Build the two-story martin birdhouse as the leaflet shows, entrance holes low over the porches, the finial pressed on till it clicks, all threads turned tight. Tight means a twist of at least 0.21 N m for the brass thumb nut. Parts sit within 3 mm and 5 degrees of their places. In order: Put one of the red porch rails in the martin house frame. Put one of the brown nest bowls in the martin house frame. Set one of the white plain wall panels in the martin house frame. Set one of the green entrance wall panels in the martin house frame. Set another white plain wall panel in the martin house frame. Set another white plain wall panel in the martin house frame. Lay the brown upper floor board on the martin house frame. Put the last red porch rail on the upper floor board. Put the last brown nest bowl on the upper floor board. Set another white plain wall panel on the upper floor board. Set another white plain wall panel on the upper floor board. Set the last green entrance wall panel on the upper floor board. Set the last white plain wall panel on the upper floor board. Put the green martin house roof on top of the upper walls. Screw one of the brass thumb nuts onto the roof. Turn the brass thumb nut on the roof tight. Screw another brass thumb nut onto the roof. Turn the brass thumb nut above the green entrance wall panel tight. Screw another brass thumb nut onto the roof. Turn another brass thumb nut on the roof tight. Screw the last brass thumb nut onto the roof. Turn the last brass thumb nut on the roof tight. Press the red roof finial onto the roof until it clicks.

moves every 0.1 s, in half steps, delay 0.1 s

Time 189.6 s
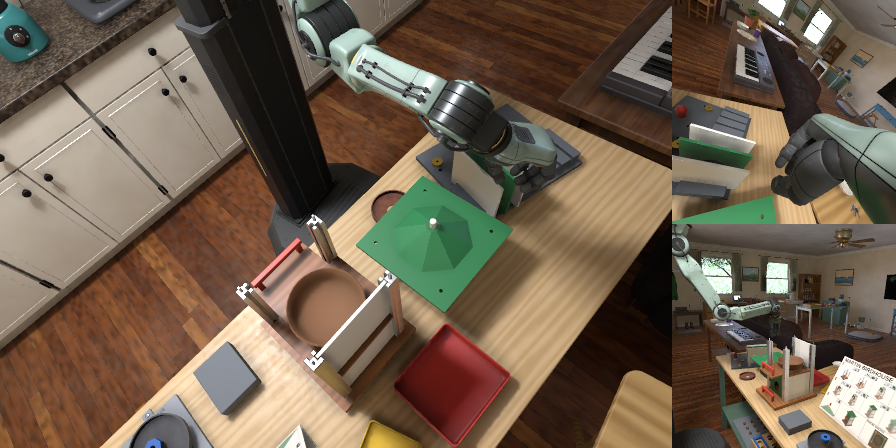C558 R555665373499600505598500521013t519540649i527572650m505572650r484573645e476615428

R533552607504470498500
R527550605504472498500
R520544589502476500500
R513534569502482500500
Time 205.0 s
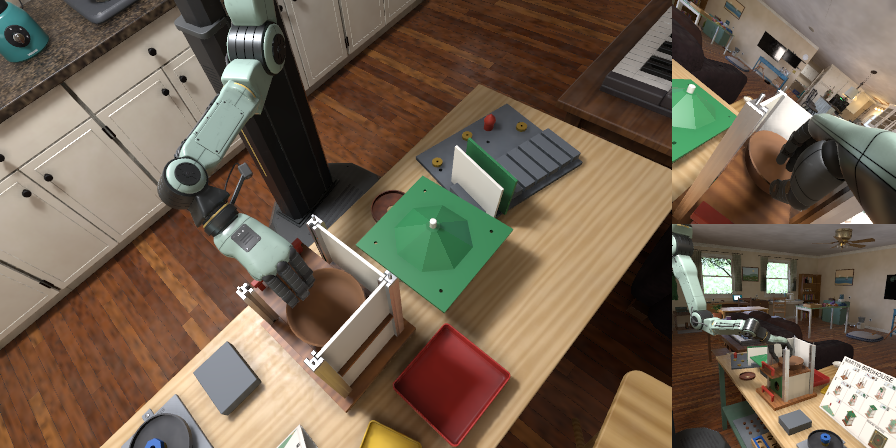C558 R450667324521596482573472437026t520534649i528579650m505579650r484579646e436620432

R500518500
R500526502
R502530502
R504528500
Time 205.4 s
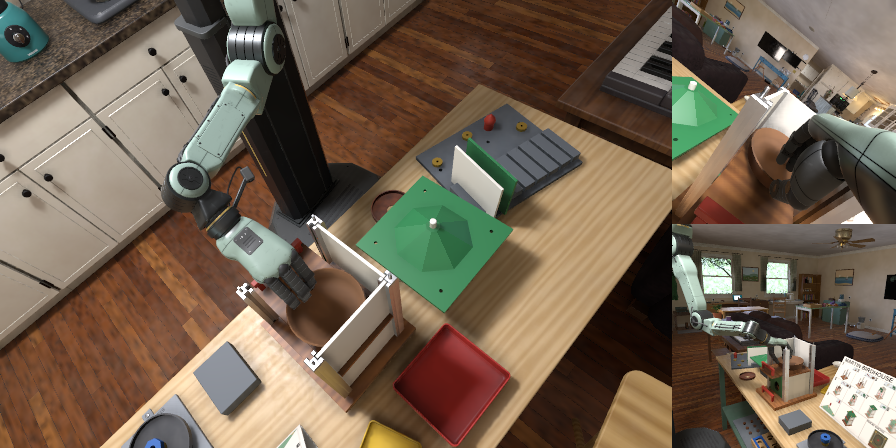C558 R450670324521596482573472437026t520534649i528579650m505579650r484579646e436620432

R504520496
R506510496
R506502496
hold
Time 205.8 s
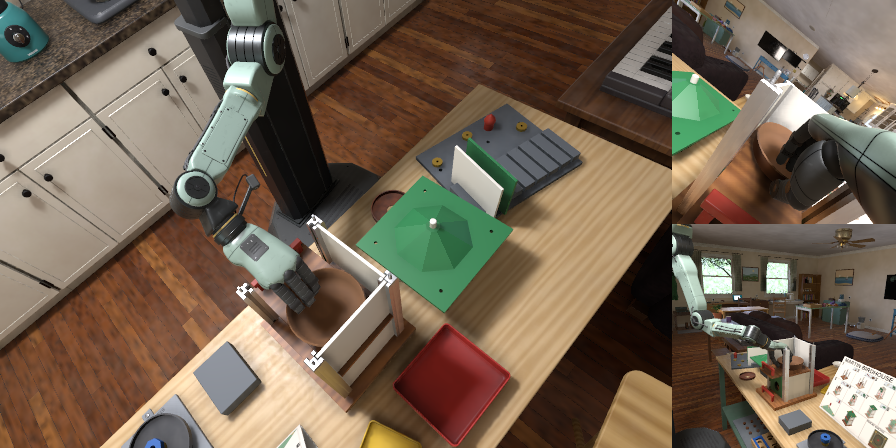C558 R451675323521596482573472437026t520534649i528579650m505579650r484579646e436620431

hold
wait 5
R502500500
R502500498
hold
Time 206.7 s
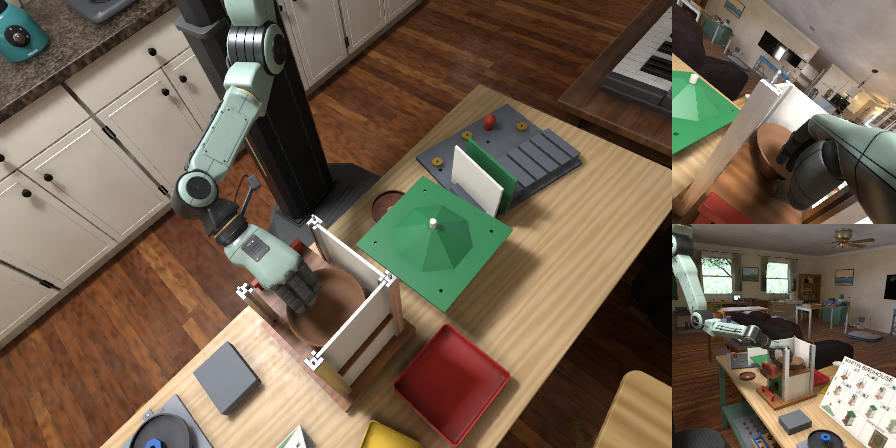C558 R451675323521596482573472437026t520534649i528579650m505579650r484579646e436620431

hold
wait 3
R496496504t500505500i500496500m500496500r500496500
R490490508t500506500i500494500m500495500r500495500
R492470508m500495500r500495500
